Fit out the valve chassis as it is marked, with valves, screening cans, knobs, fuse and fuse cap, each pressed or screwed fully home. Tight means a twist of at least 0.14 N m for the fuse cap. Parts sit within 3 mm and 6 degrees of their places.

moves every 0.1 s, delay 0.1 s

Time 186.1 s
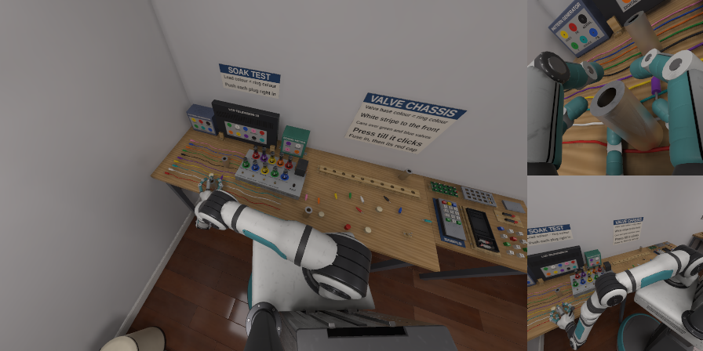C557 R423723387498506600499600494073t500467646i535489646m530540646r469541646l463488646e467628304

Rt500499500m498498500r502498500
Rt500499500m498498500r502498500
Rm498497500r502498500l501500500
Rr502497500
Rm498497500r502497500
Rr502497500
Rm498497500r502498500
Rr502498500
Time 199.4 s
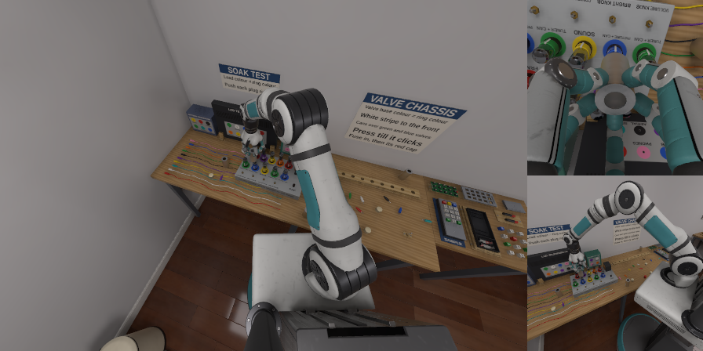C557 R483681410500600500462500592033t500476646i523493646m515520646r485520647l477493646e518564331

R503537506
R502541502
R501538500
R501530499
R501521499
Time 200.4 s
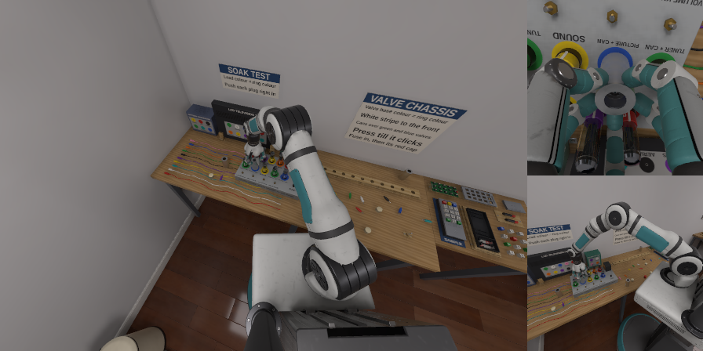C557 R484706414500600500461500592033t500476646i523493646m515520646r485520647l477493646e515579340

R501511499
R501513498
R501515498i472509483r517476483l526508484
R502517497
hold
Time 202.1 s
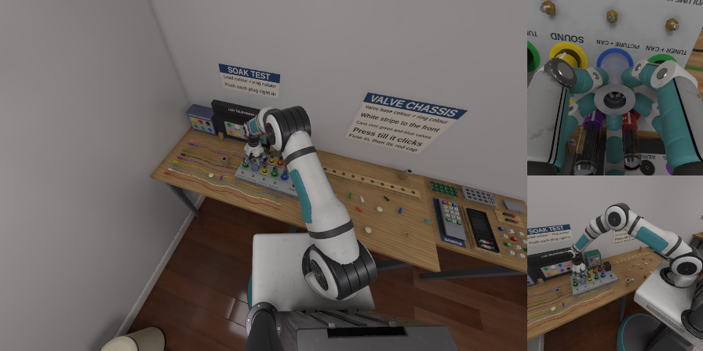C557 R484708414500600500461500592033t500476646i523492646m515519646r485519646l477492646e515580340

Rt500515492i479507488m487482488r514482488l520507489
R501498498t500505498i492502497m495494497r505494497l507502497
R501499499t500499500i500500501m500500501r500500501l500499500
Ri501500500m500501500r499500500
Rt500499499m500500499r500500499l500500499
Ri500500499m500500499r500500499l500500499
Rt500498499i502499499m502502499r499502499l498499499
Rt500496500i504499499m502503499r498503499l497499499
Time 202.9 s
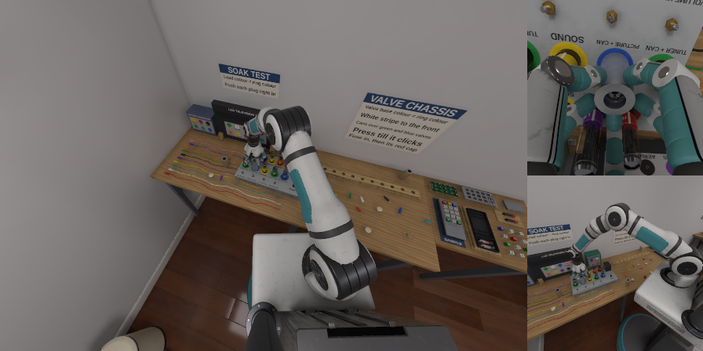C557 R484708414500600500461500592038t500473646i525492647m516521647r483521647l474491646e515580341

Rm502503500l497499500
R501497499t500498500i503499500r499502500
R501490499t500500501l499500501
R501480499t500500501i501500501r500501501l499500501
R501469499
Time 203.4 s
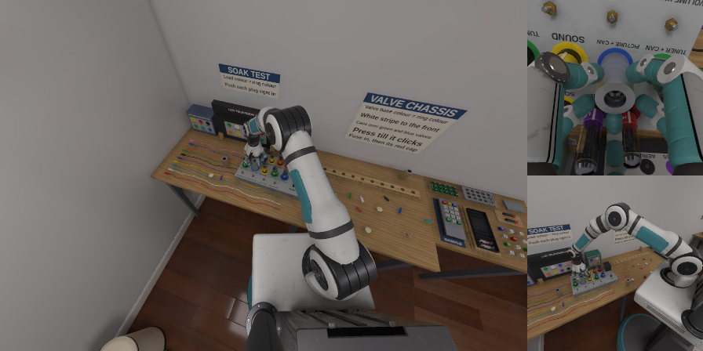C557 R484706414500600500461500592045t500470646i529491646m518524646r482524646l471490646e515579340

R501461499
R501461499
R501466499
R501474500
R501482499
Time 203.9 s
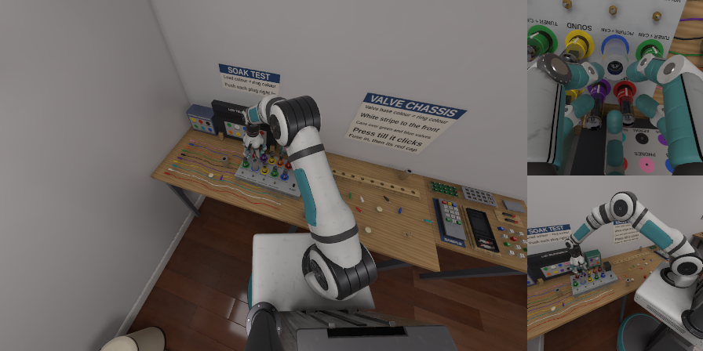C557 R484689414500600500461500592045t500469647i530491647m518524646r482525647l471490647e517569335

R501490499
hold
hold
hold
R501504499e500507501
R501512499e500515501
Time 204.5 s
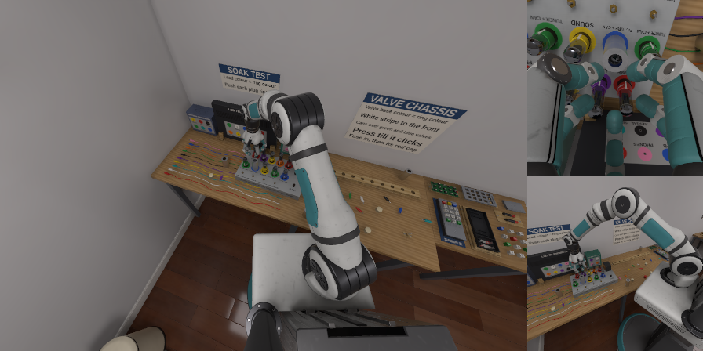C557 R484684414500600500461500592045t500469647i530491647m518524646r482525647l471490647e518567334

R501519499e499521501
R501520499e500522501
R501516499e500520500
R501508499
R501501499
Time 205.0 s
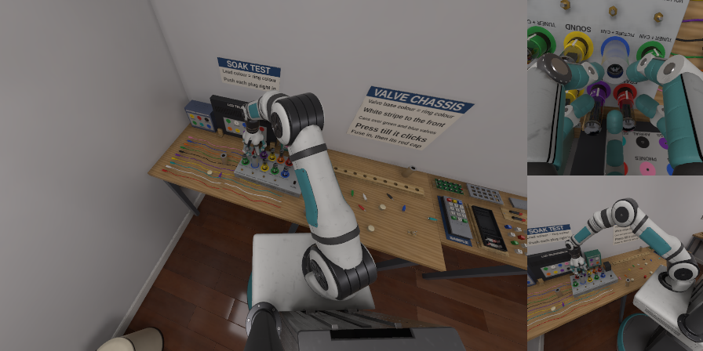C557 R484684414500600500461500592045t500469647i530491647m518524646r482525647l471490647e518567334

hold
hold
hold
R510501491
R519502481t500497500i503499500m502503500r498503500l497499500
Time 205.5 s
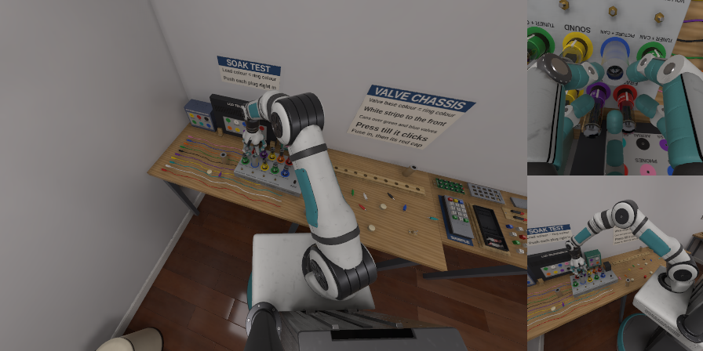C557 R484684413500600500461500592045t500469647i530491647m518524646r482525647l471490647e518567334

R529502471500501500500
R534503465500502500500
R537505462
R538505462500502500500
R539505461
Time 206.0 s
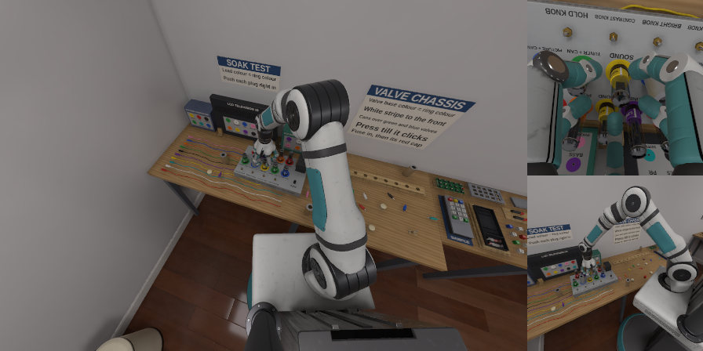C557 R501687397500600501463500593052t500466647i532490647m520527646r480527647l468489647e525556327

R539505461500502500500
R538505462
R538504462499502500500
R538505462
R539505461500502499500
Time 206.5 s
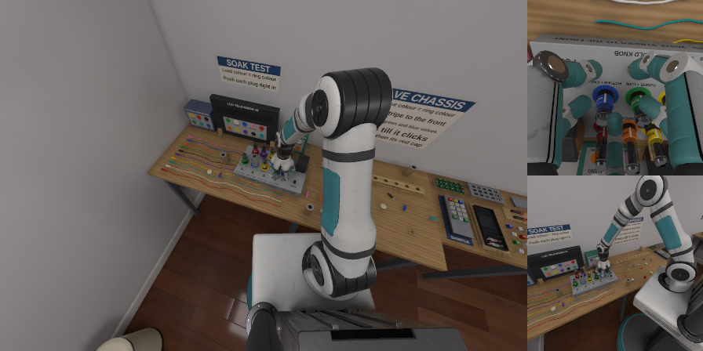C557 R522690378499600500466499594052t500466647i532490647m520527646r480528647l468489647e534546318

R539505461500502499500
R538505462
R537505463499502500500
R537505463
R534504466500501500500
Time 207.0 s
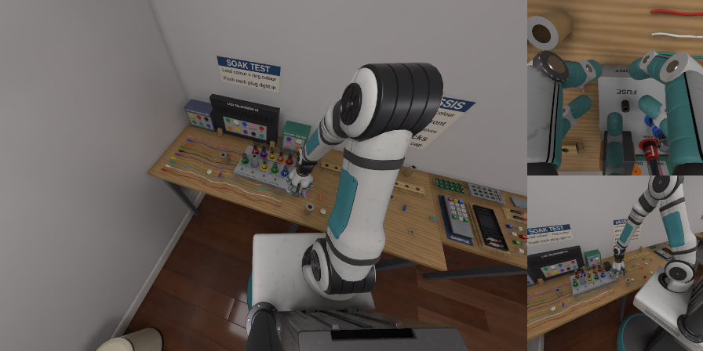C557 R542693358500600500469500595052t500466647i532490647m520527646r480528647l468489647e543541311

R530503470500501499500
R525503475500502499500
R520503479
R515502484
R511501489
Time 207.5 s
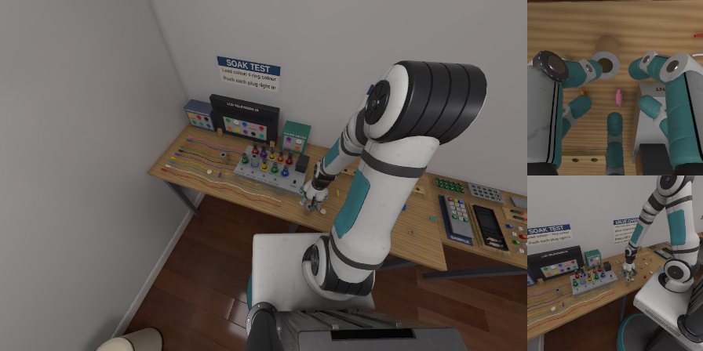C557 R555695344500600501471499596052t500466647i532490647m520527646r480528647l468489647e550538306

R506500494
hold
hold
hold
hold
hold
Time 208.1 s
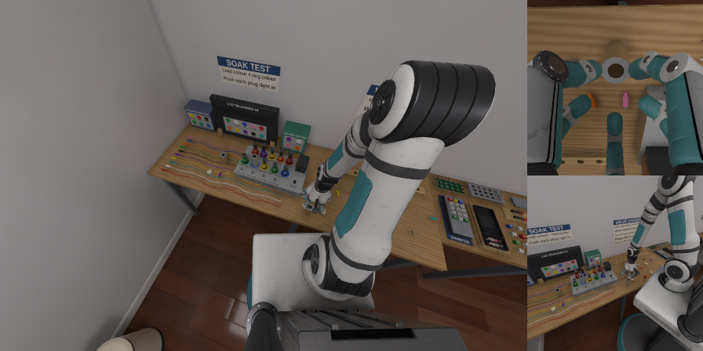C557 R557695343500600500471500596052t500466647i532490647m520527646r480528647l468489647e552538305

hold
R500500499
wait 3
R501508500
R501518500
R500526500
R500528500
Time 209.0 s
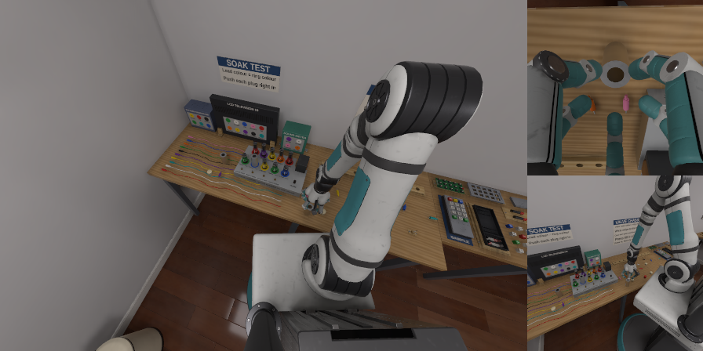C557 R557699343500600500471500596052t500466647i532490647m520527646r480528647l468489647e552540310

R500524499
R501517499
R501508499
hold
hold
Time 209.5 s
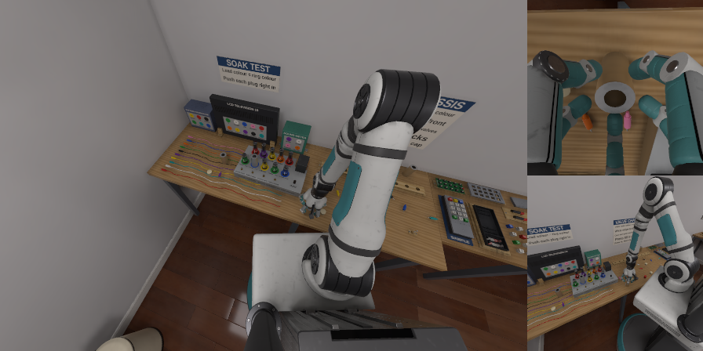C557 R557710343500600500471500596052t500466647i532490647m520527646r480528647l468489647e554548321

Rt500503500i498500500m499499500r502498500l502501500
Rt500506500i495501500m497497500r504496500l505502500
R500500499
Rt500506500i495502500m498496500r503495500l505502500
Rt500506500i495502500m498496500r503495500l505502500
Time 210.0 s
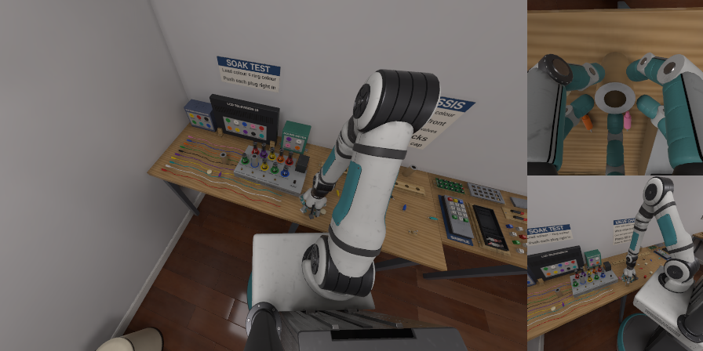C557 R557710343500600500471500596044t500471647i529490647m518525646r482525647l471491647e554548321

Rt500506500i495502500m498496500r503495500l505502500
Rt500501500i495502500m497497501r501499500l505501500
Rt500500499i494502500m499499500l501500500
Rt500507497i493502497m496495497r505492496l507502497
Rt500515493i484505491m490486491r512483490l517506491
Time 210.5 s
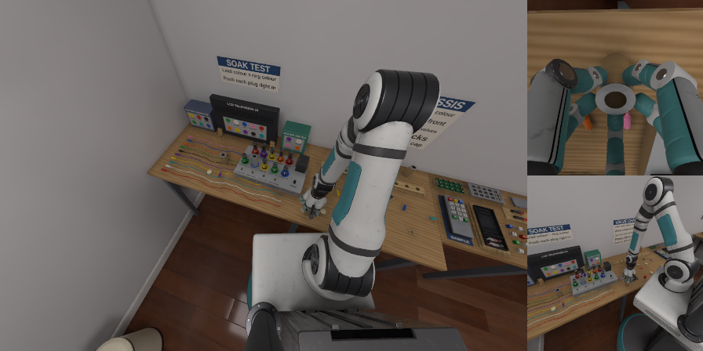C557 R557710343500600500471500596038t500475647i524492648m516522647r484523648l475492648e554548321

Rt500517492i480506488m488484490r514480488l522507488
Ri481506489
hold
Rl520507489
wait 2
R501487499
R499474501
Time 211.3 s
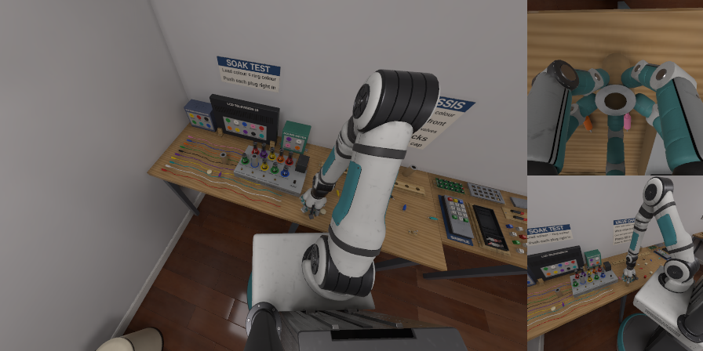C557 R557710343500600500471500596034t500477647i522493646m515521646r485522647l476493647e554548321

R492463506
R483459513500499500500
R473464522500497500500t500516492i481506489m488484490r513479487l521507488
R466473528499496500500t500518491i478507487m486481488r514476485l524508486
R462482532499496501500t500520490i476508485m485479486r516474483l526509484
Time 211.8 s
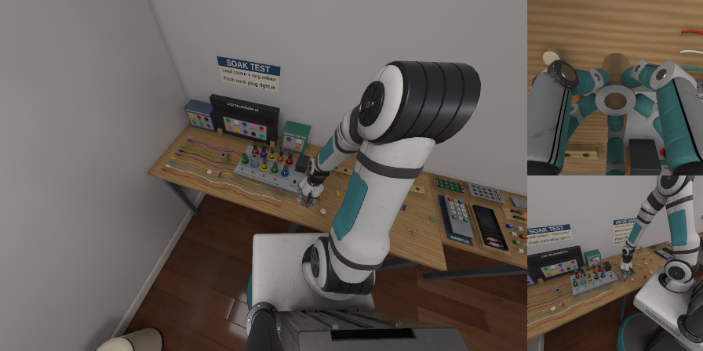C557 R548692350501600501469500595034t500477647i522493646m515521646r485522647l476493646e548538306

R460487534500496501500t500521489i474508484m484478485r517473482l527510483
R460489534500496501500
R460489533500496501500t500518490i478507486m486481487r515476484l524509485
R460489533501496501500t500519490i476508485m485480486r516475484l526509484
R460489534501495500500t500515493i482506490m489485491r512480488l520507489
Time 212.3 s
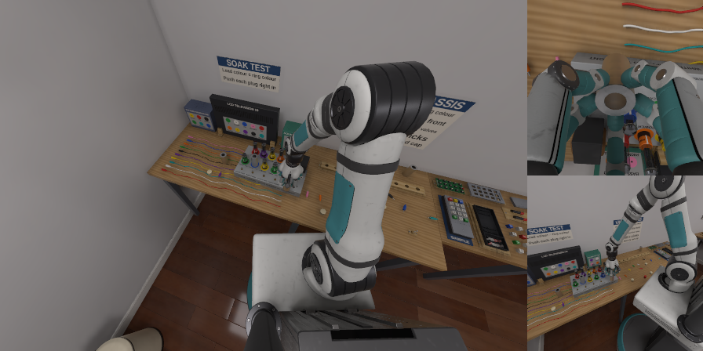C557 R526685368500600500462500592034t500477647i522493646m515520646r485521647l476493646e539540308

R460489533500495500500
R460489533500496501500
R461489533501496501500l520508489
R461489533501496501500
R460489533500496501500
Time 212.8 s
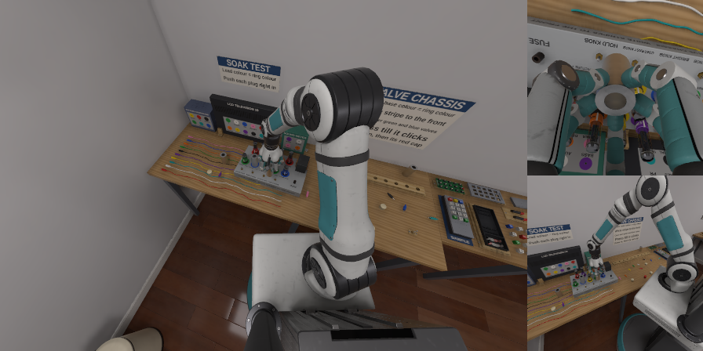C557 R504679386501600500454500589034t500477647i522493646m515521646r485522647l476493646e529545315

R460489533500496501500
R461489533501496500500
R462489532501496500500
R465490529500496501500
R469491526500496501500
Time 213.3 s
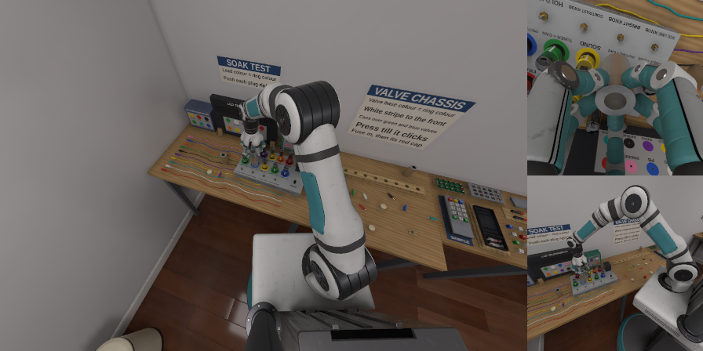C557 R482674404501600500448500585034t500477647i522493646m515521646r485522647l476493647e520556324

R474492522
R479493517501498500500
R485495512i482505490r511479488
R490496508501498501500
R495497504
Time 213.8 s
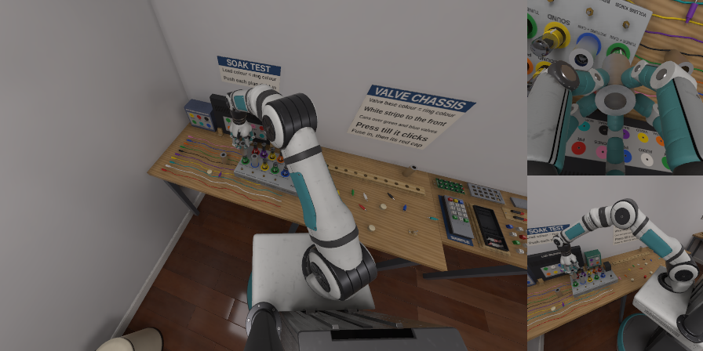C557 R470671413501600500444500583034t500477647i522493646m515520646r485521647l476493647e513566330

R499498501
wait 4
R502498499
hold
hold
hold
R502506505l520509488
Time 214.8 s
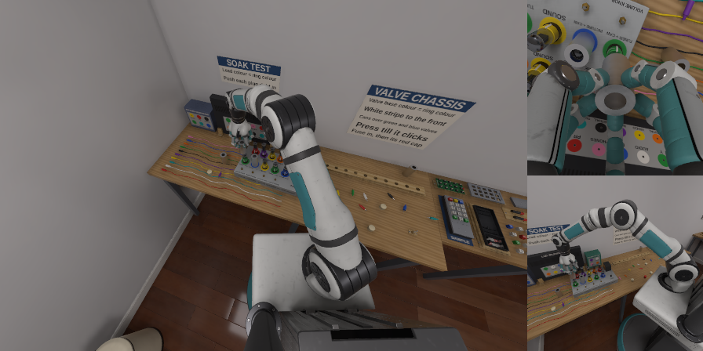C557 R469671414500600500443499582034t500477647i522493646m515520646r485521647l476493647e513567331

R502515511
R502528511500499500500
R502537507500499500500
R502541502
R501538500
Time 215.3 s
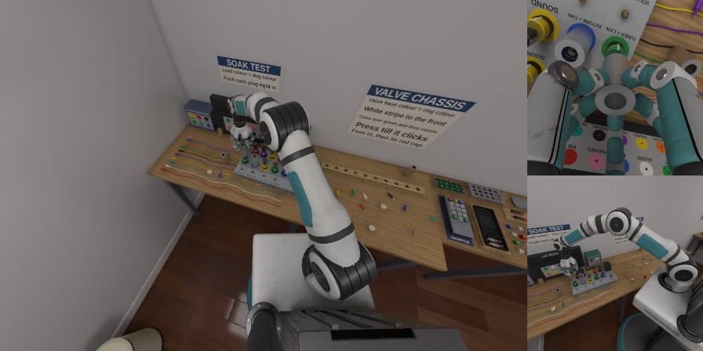C557 R469682419500600500443500582034t500477647i522493646m515520646r485521647l476493647e511575336

R501530498
R501520498
R501509499
Rt499515493i483506491m489486491
R501499499
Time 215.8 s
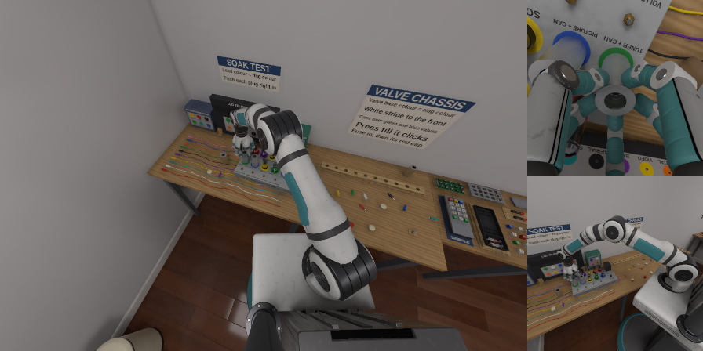C557 R469696419500600500443500582034t500477647i522493646m515520646r485521647l476493647e510583339

hold
R501499499
R501504499
R501509499
R501510499
R501513498t499516492i482506490m488484490r512477487l522510487
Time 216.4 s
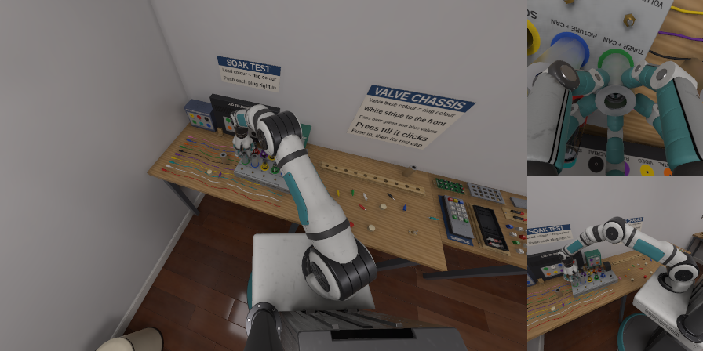C557 R469698419500600500443500582034t500477647i522493646m515521646r485521647l476493646e509584340

R501515498t499518491i479506488m486482488r513475485l524510485
R501516499t500520489i475508485m485480486r517476484l526508485
R501517499t500521488i474508484m484479485r518475483l527509484
R501515498
R502511498
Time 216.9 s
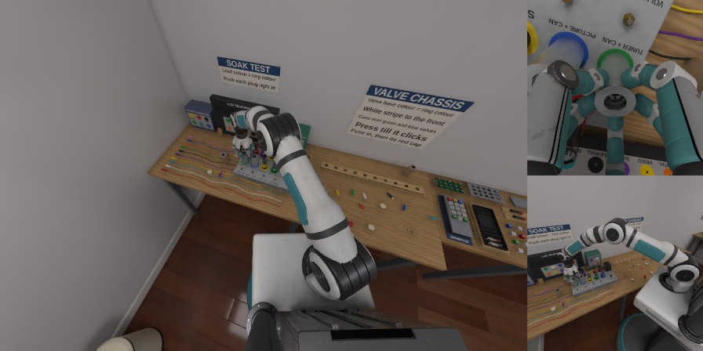C557 R469699420500600501443499582033t500477647i522492646m515520645r485521646l477492646e508585342

R502506498
hold
R501506498
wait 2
R501501499
R501497499
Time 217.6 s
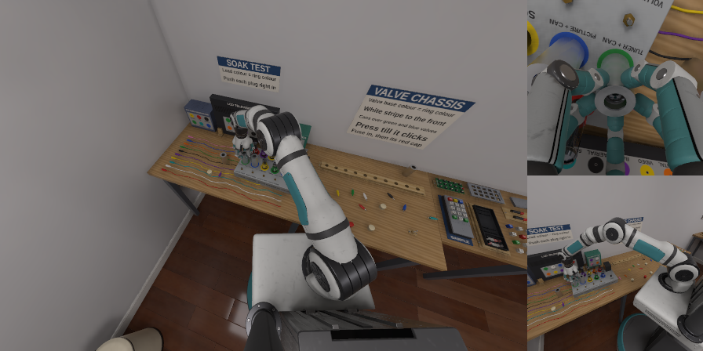C557 R469698420500600501443499582033t500477647i522492646m515520645r485521646l477492646e509584341

R501496499
hold
hold
R501498499t500511495i486505493m492489494r509487493l515505493
Rt500499500i499500500m500499500r500499500l501500500
R501499499i501500500m500501500r500501500l499500500
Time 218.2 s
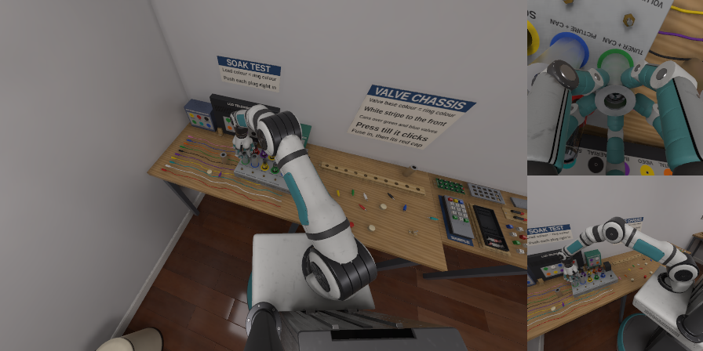C557 R469698419500600500443500582034t500477647i522493646m515520645r485521647l477492646e509584340

hold
Rt500500499i500500499m500500499r500500499l500500499
Ri500500499m500500499r500500499l500500499
Rt500495499i504499499m503504499r497503499l496499499
Rt500493500i506498500m504506501r497504500l495499500
Rt500495500l495499500
R502492499i503499501m501502501r499501500l498500501
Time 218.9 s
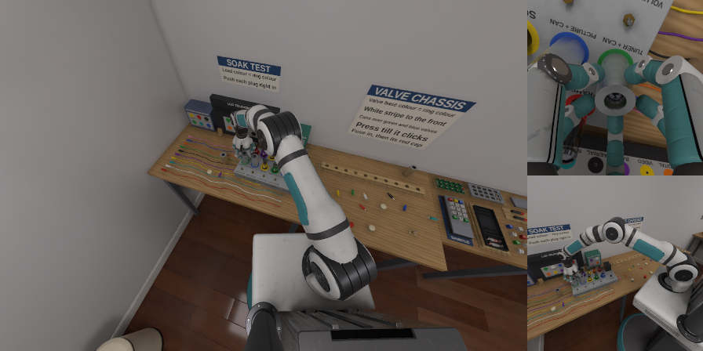C557 R469698419500600500443500582047t500469647i528491646m519525646r482525646l471490646e509584340

R501480499r500499500
R501468499t500501500m499498500
R501460498l501500500
R501461498
R501470499
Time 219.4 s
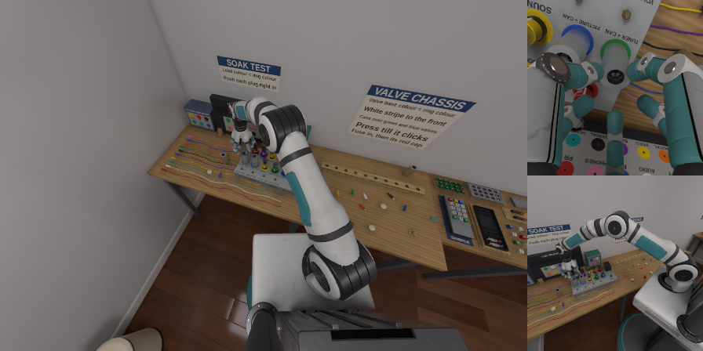C557 R469684419500600501443499582047t500469647i530490647m519525646r482525646l470490647e511577337

R501482500
hold
R501497499
hold
hold
B500504500
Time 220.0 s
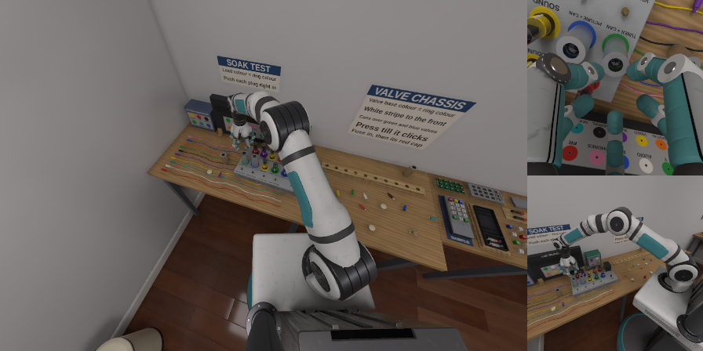C557 R469678419500600500443500582046t500469647i530490647m519525646r482525646l470490647e512573335

B501515500
B502530501
B502542501
B502547501
B502544501
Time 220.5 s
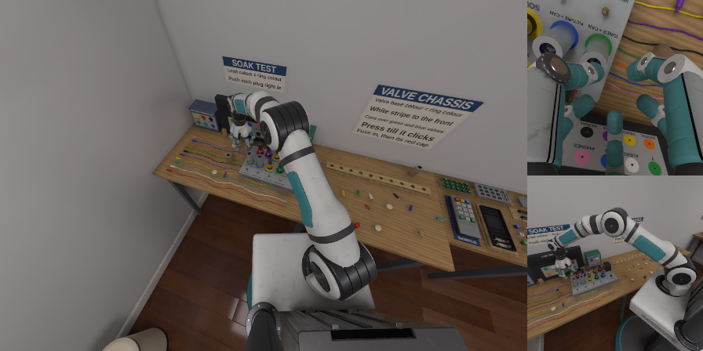C557 R469678419500600500443500582046t500469647i530490647m519525646r482525646l470490647e510574335

B502532501
B501516501
hold
hold
hold
